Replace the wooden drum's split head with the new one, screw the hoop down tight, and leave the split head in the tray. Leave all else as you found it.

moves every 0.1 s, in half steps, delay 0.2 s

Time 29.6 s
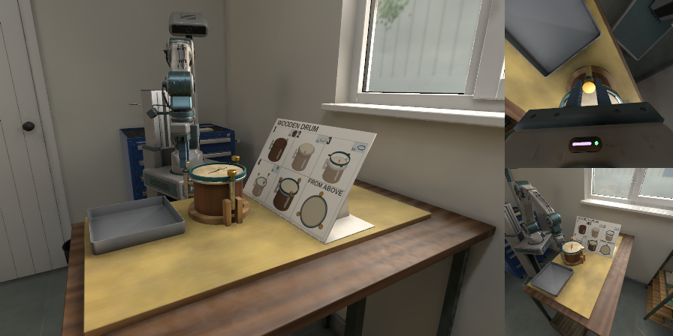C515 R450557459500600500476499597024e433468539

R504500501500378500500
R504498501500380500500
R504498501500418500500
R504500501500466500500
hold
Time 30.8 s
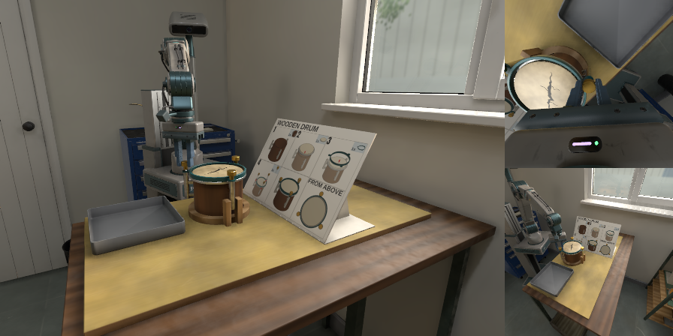C515 R450557459500600500404500528025e429468539

R500500500500502500500
R500500500500534500500
R500500500500580500500
R502498501500610500500
R502498501500620500500
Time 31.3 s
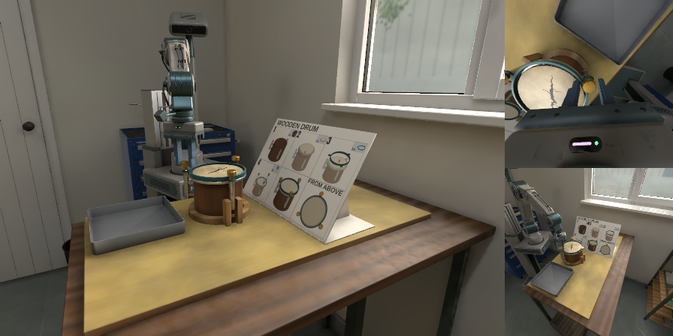C515 R451557459500600500415500553034e430467539

R500500500499620497500
R500500500499620497500
R500500500500620500500
R500500500500622500500
R500500500500622500500
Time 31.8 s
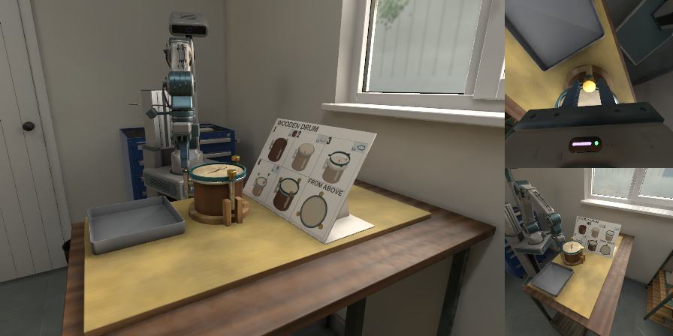C515 R451557459500600500521500598034e434467540

R500500500501620498500
R500500500501620498500
R500500500500620500500
R500500500500620500500
R500500500501620498500
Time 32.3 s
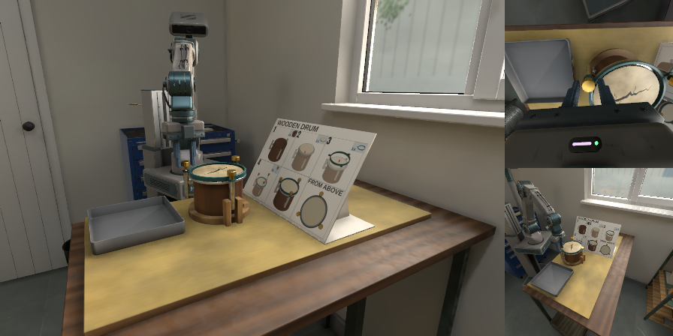C515 R451557459500600500594500534034e438468541

R500500500501620498500
R500500500500620500500
R502500501500620500500
R500500500500620500500
R500500500498620499500
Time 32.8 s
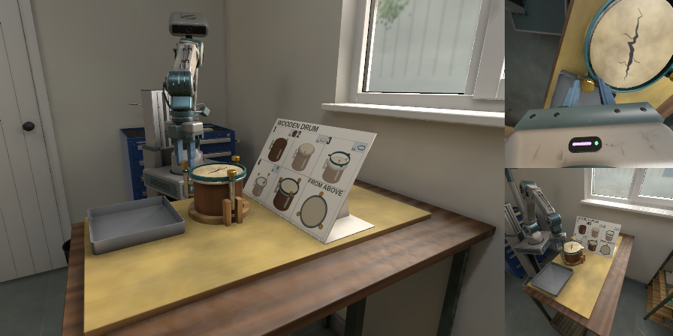C515 R451557459500600500572500431034e443468541

R500500500498620499479
R500500500501590498500
R498500499500542500500
R500500500500510500500
hold
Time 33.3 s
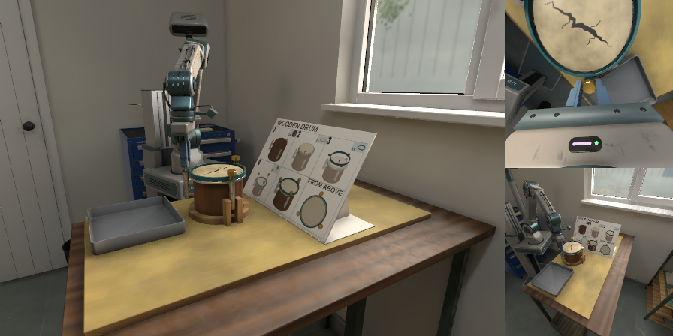C515 R451557459500600500495500400024e447469542

R500500500500468500500
R500500500500420500500
R500500500500390500500
R501500498499380502500
R501500498499380502500
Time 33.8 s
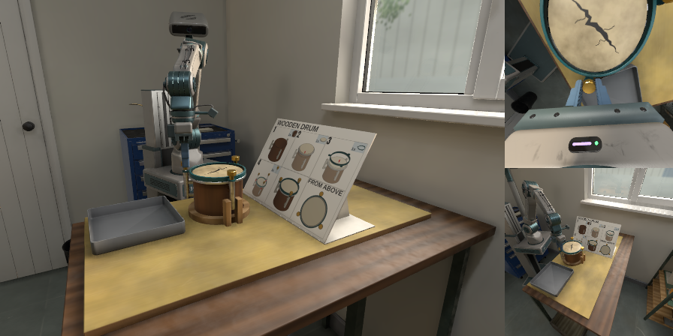C515 R451557459500600500542500409024e444468542

R501500498500380500500
R501500498502380501500
R503500499499378502500
R503500499499378502500
R503500499499380502500
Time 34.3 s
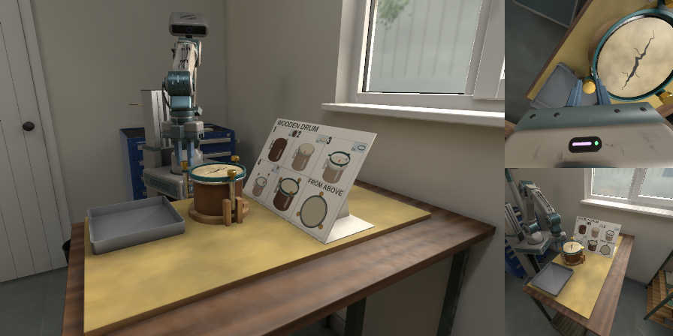C515 R450557459501600500600499498024e439468541

R504500500499380502500
R504500500499378502500
R504500500499378502500
R504500500499380502500
R506500500499380502500
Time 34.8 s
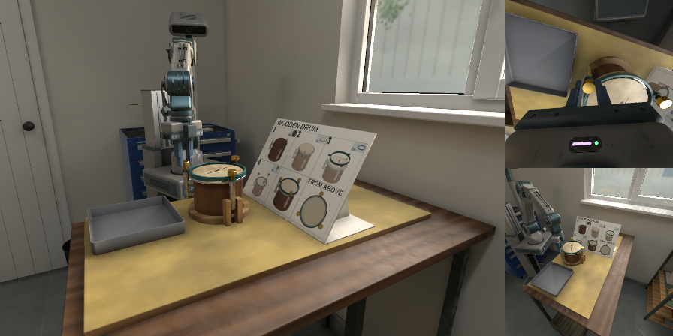C515 R450557459501600500546500589024e435467540

R506500500499378502500
R506500500500378500500
R506500500501380498500
R506500502501380498500
R506500500500380500500
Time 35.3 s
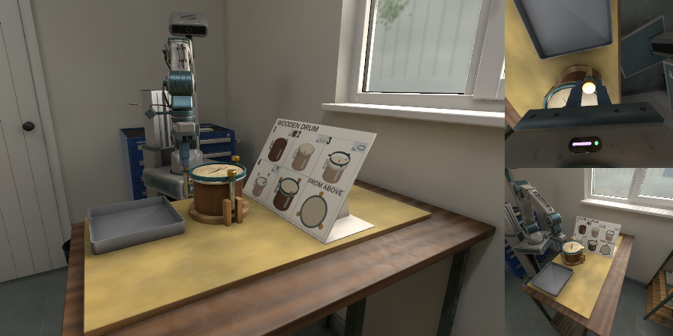C515 R450557459499600500440500580024e431467539

R504496500500410500500
R504490500501458498500
R504488501
hold
hold
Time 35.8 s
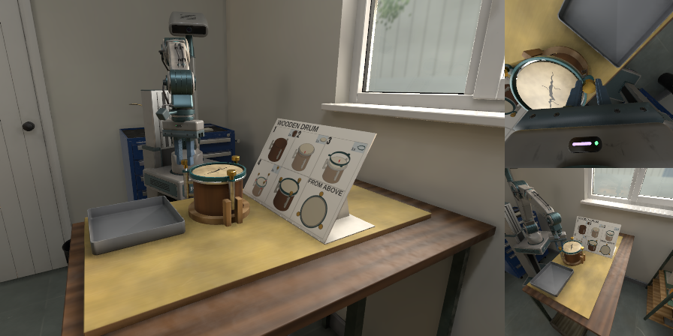C515 R451555459500600500404500529024e429467539

R503494499
R502476501
R503452497498504499500
R501430481499518497500
R501422461495540496500
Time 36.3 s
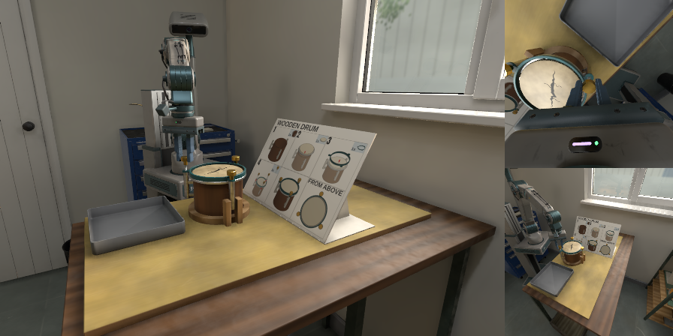C515 R451548458500600499405500531024e429467541

R496442445494568493500
R497466438493590491500
R498488435492598488500
R497498432491600485500
R497504434492600482500
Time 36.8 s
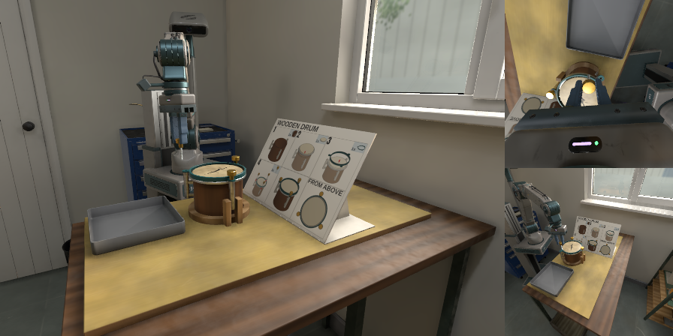C515 R450538443505600492450509586024e431470535

R496508436491600479500
R498512436493600475500
R499514439493598474500
R497516438497598471500
R497518438498596467500
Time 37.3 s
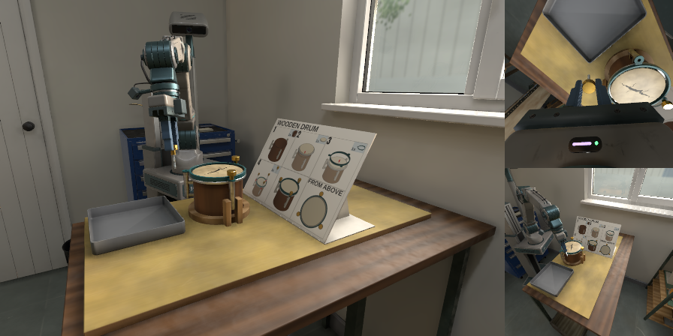C515 R449540427511597480532516593024e433475527

R499520439499596465500
R498522441500594463500
R497524443501594460500
R497524443503592456500
R498526441504590454500
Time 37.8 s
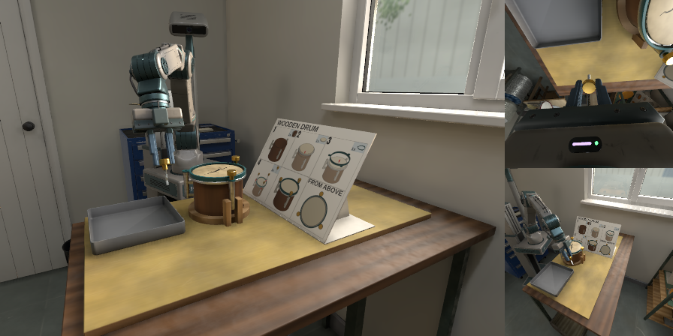C515 R448546411519592467594493533024e436481518

R497528443507590451500
R496528445508588449500
R496528445508586447500
R498530445510584444500
R498530445511584442500
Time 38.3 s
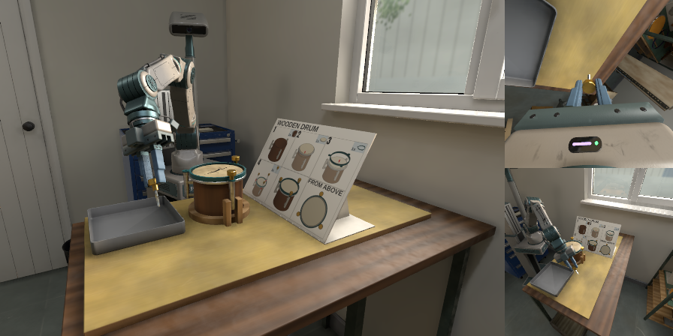C515 R448555394526584453569449448024e437489510

R498532447514582439500
R499532448515578437500
R497534449515576435500
R499534450516574433500
R498536452519572432500
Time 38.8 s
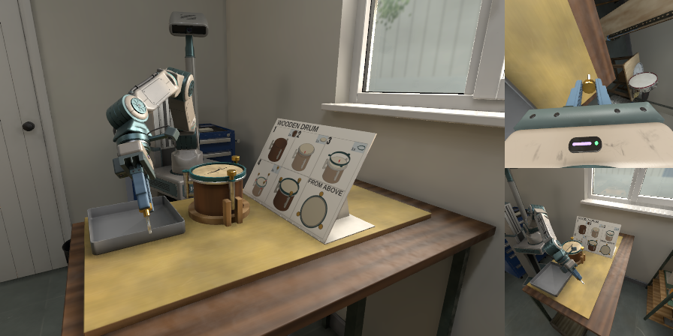C515 R447563381532575442491442419024e437499501

R500540452521572431500
R499548454524570430500
R498556456523564434500
R496560466517544453500
R499558480509524473500
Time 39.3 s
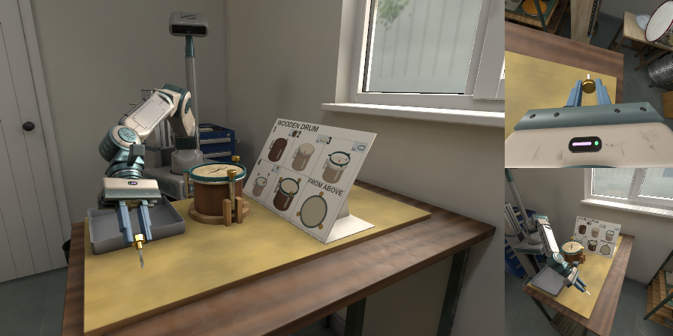C515 R446575369536566434419488443024e435514492

R501540492
R498524499
R499518504500500500500
R497522507
R495520507
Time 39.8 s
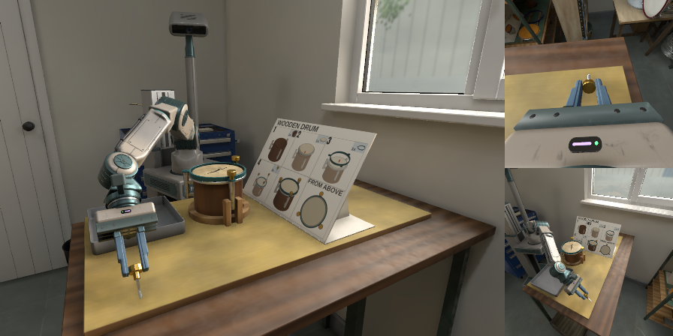C515 R446585366537564433412500452024e433520490

R494516509
R498514506
R499510504
hold
hold
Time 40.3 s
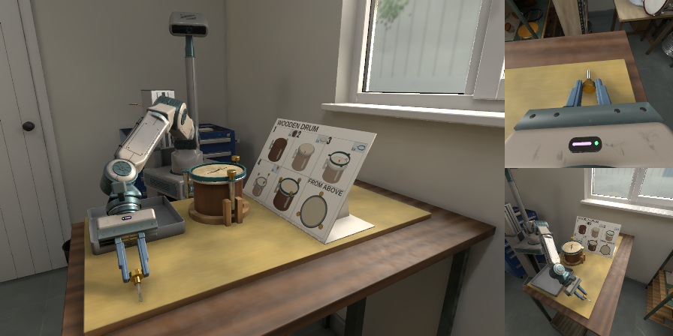C515 R445589368537564433412500452024e432520490

hold
R500504500
R500508500
R500512500
R499512502
R499510502
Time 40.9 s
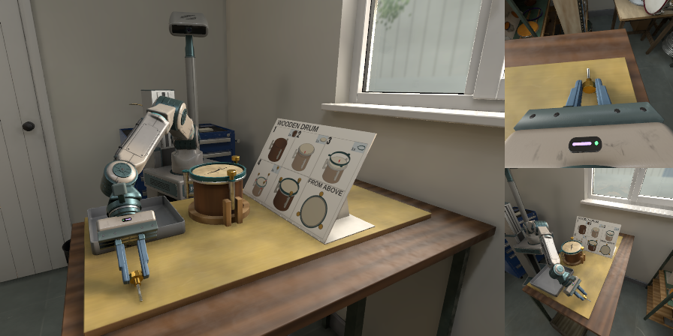C515 R445591368537564433412500452024e432520489

R499510502
R499512502
R500500500500500500500
R500500500502500501500
hold
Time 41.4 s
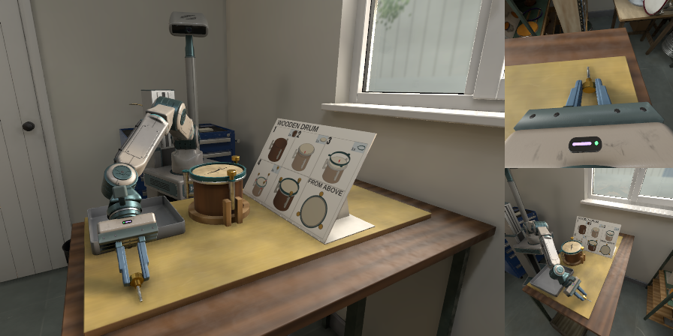C515 R445591368537563432412500452024e432520489

hold
hold
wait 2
R499500502501500498512
hold
hold
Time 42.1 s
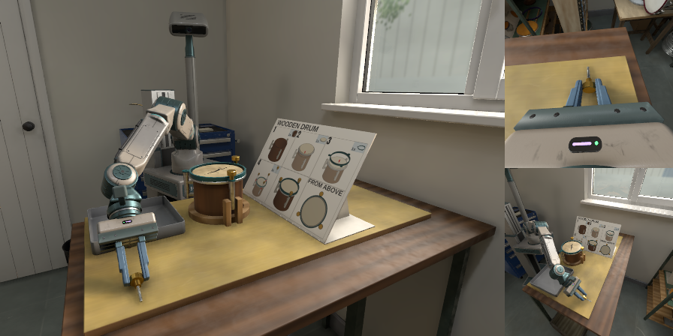C515 R445591368537564433412500452033e432520489

hold
hold
hold
hold
R496480511
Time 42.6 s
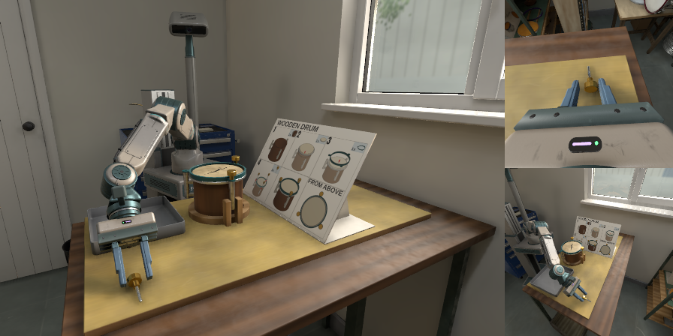C515 R445591368537564433412501452036e432520490

R490458526
R491436550501498503500
R499430573505498504500
R517430591510496508500
R532438603514494514500
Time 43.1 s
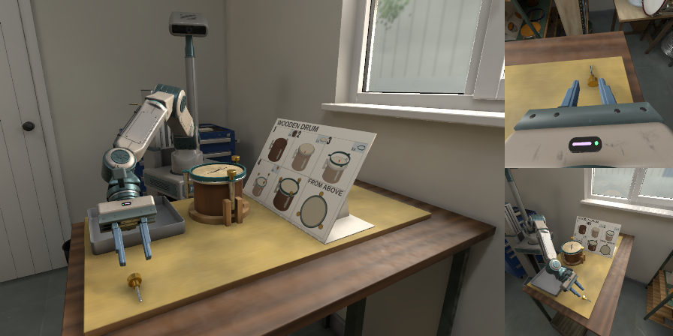C515 R444577381536566434413500451036e432505497

R543446608520494519500
R544448610526494521500
R546450611526492521500
R546452611526492521500
R548454612528492522500
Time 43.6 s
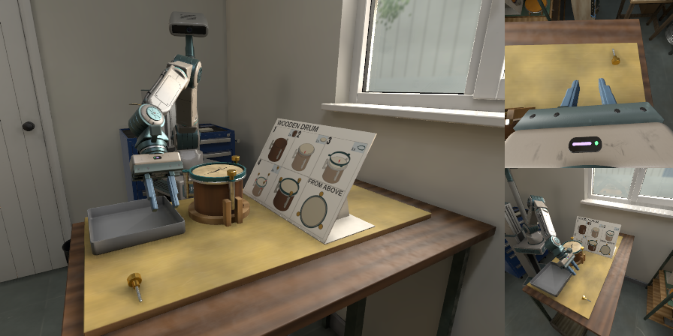C515 R455563409528582450417495445036e445483518

R549456613529492520500
R551458613529492520500
R551458613529492520500
R552460616529492520500
R552464616529490520500
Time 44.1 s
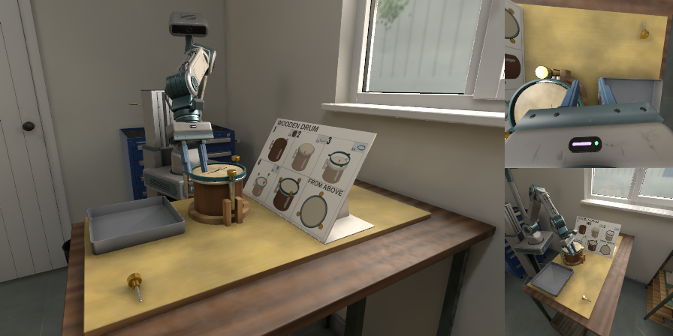C515 R467552436516594471422494438036e454473538

R552468616529490518500
R554474617527492518500
R556488618524492514500
R554504612519492512500
R540526583512494507500
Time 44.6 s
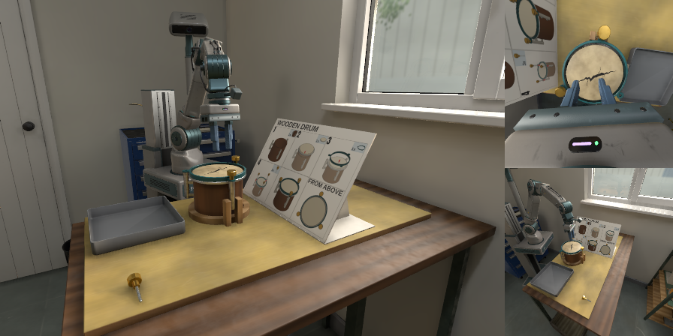C515 R483545470502600496428499430036e456468553

R524540548506496502500
R511536520
R504522506
hold
hold
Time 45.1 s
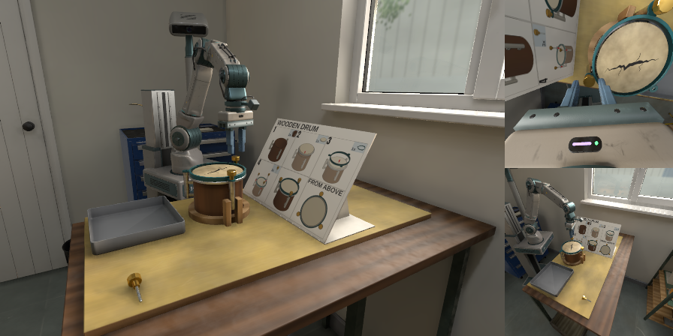C515 R488552479500600500430500429036e456467557

hold
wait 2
R497516503
R494530504
R495530502
R497520501500500500477
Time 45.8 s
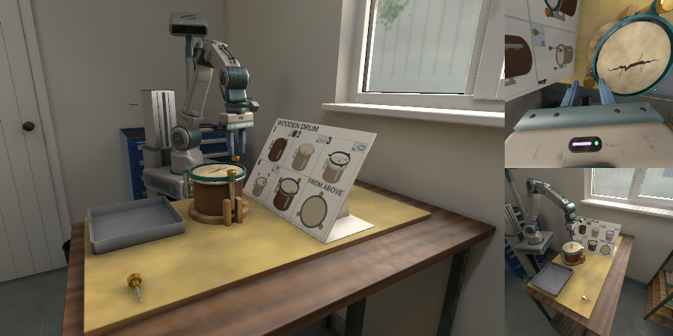C515 R487555480500600500430500429036e456467557

hold
R500502500
hold
R500500500500492500500
R500500500500450500500
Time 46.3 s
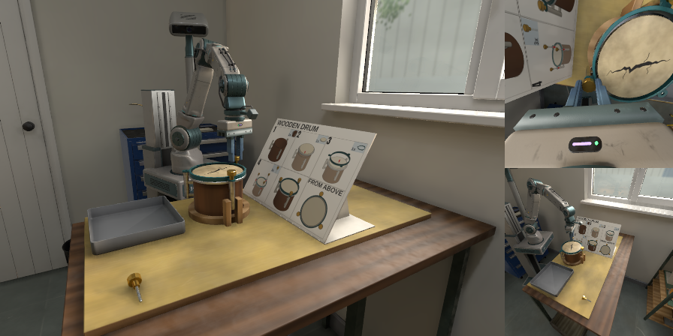C515 R487558480500600500430500429024e457467557

R500500500500406500500
R500500500499384502500
R500500500499378502500
R500500500500378500500
R500500500500378500500
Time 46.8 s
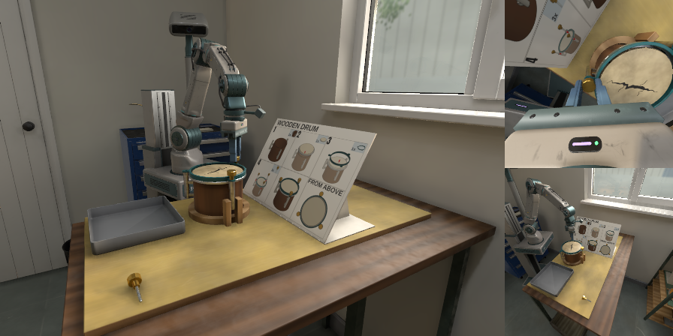C515 R487558480500600500503500400024e454467555

R500500500500378500500
R500500500500380500500
R499500502500380500500
R499500502500378500500
R499500502499378502500
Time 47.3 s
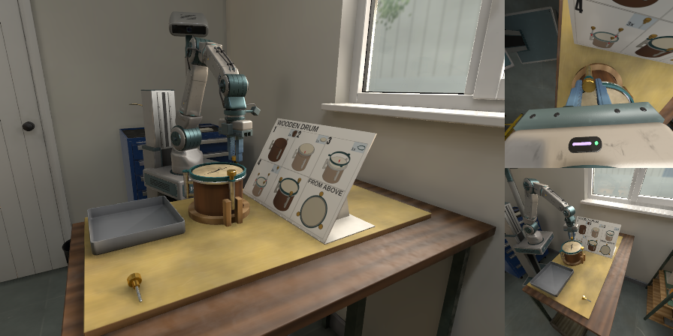C515 R487558480500600500586500449024e449466553

R499500502499380502500
R499500502501380503500
R499500502501378503500
R497500501501378503500
R497500501499378502500
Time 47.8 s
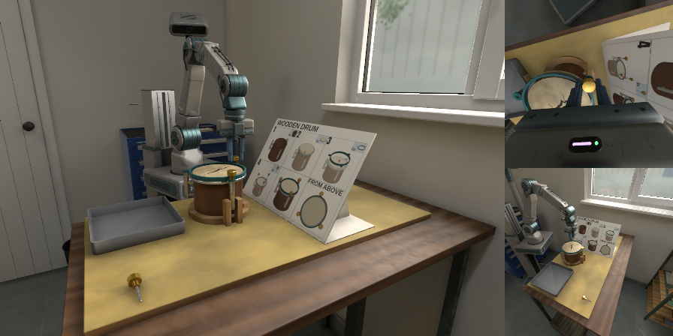C515 R487558480500600500576500565024e446466551

R497500501499380502500
R498500499499380502500
R498500499499378502500
R498500499499378502500
R498500499500380500500
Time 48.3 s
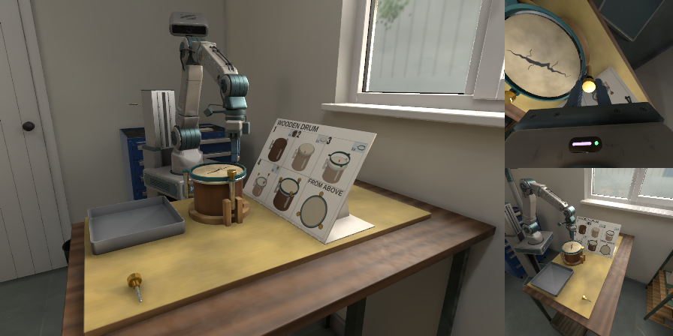C515 R487558480500600501486499599024e444466549

R498500499500388500500
R499500497500428500500
hold
hold
hold
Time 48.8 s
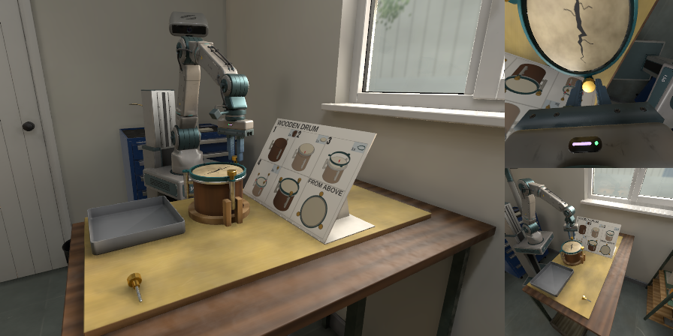C515 R487558480500600501415500552024e442466548

R499500497499500502510
hold
hold
hold
R500500500500528500500
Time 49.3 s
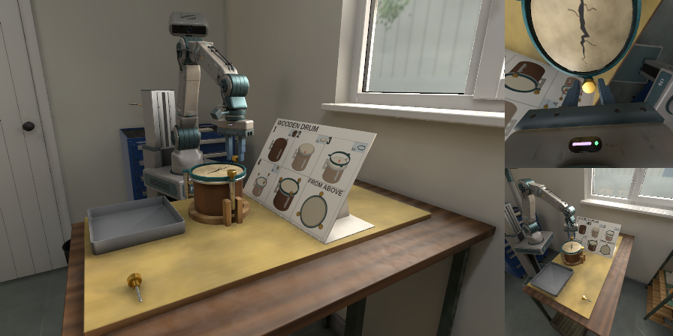C515 R487558480499600500415499552034e442466548

R500500500499576497500
R500500500499608497500
R499498502500620500500
R500500500500622500500
R502500501500620500500
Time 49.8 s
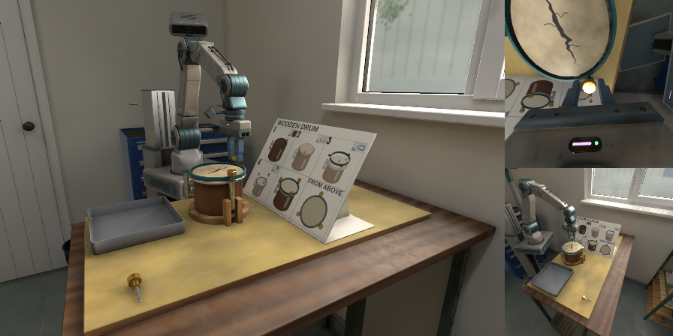C515 R487558480500600500457500590034e443465549

R500500500500620500500
R500500500500622500500
R500500500500622500500
R500500500500620500500
R500500500498620499500
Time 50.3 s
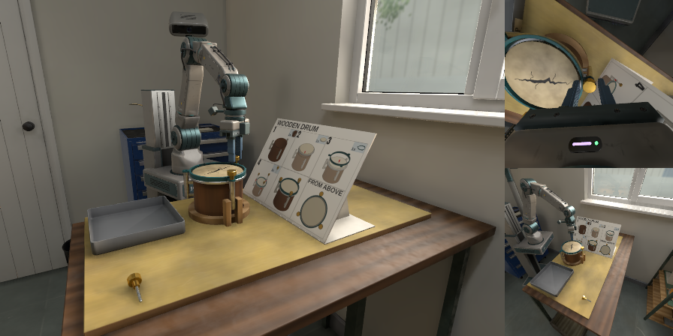C515 R487558480499600500563500578034e446466550

R500500500498622499500
R500500500501622498500
R500500500501620498500
R500500500500620500500
R499500502500622500500
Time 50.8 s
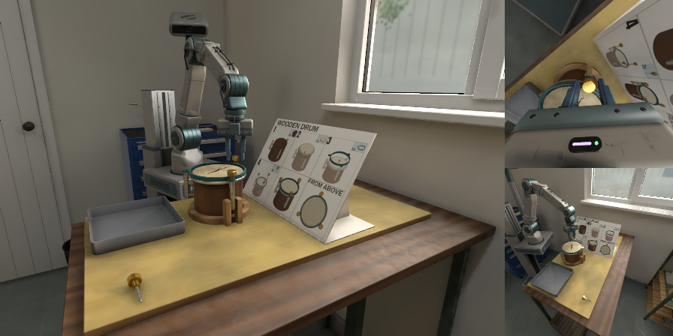C515 R487558480500600500597500477034e449466552

R500500500500622500500
R500500500500620500500e521502513
R500500500500620500500
R502500501500622500500
R500500500500594500479
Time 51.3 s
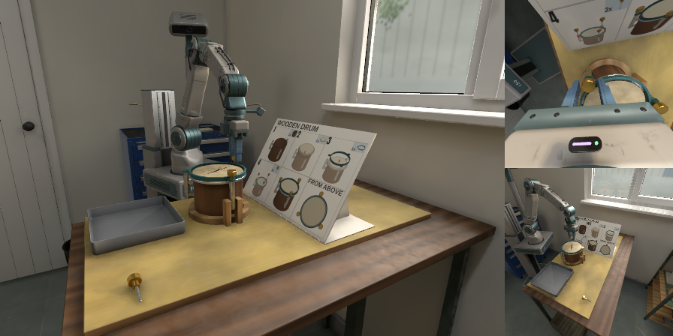C515 R487558480500600501511501401034e454466555

R500500500500546500500
hold
hold
R500500500498472499500
R498500499500426500500
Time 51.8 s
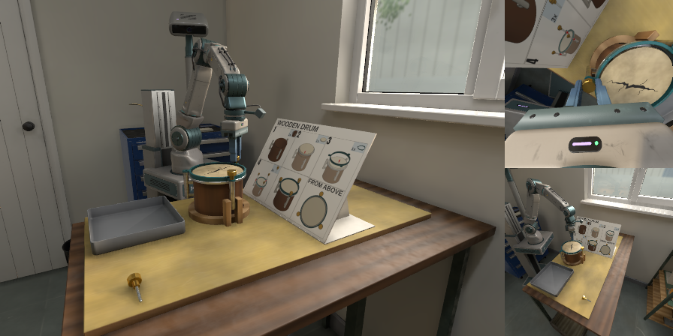C515 R487558480500600501468501405024e455467555

R498500499500392500500
R498500499500380500500
R498500499500378500500
R500500500500378500500
R500500500500380500500
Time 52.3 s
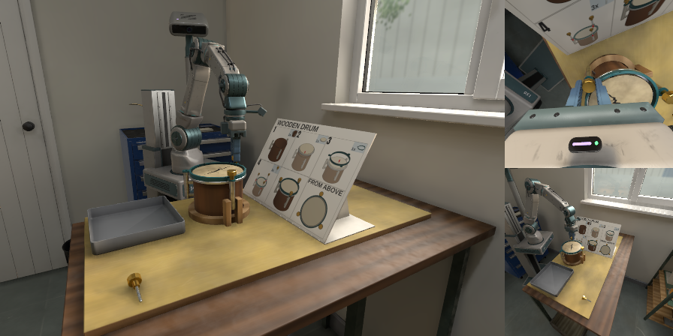C515 R487558480500600501556501417024e452466554

R500500500500380500500
R500500500500378500500
R500500500500378500500
R498500499500380500500
R498500499500380500500
